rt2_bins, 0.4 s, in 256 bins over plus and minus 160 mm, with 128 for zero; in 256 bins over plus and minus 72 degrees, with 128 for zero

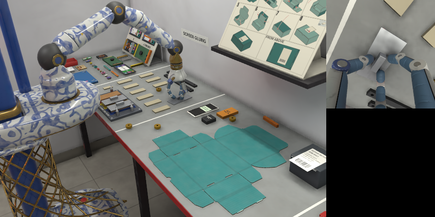R 625 -6 22, 1 -1 -100, -14 99 -1, 32, tips 0 -24 146, 21 12 146, -21 12 146. Base. Camera -168 -1414 808, 39 79 -47, 87 -48 -7

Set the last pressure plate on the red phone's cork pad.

0 128 128 128 128 128 128 219 128 133 126 121 124 126 134 124 126 128 128 128
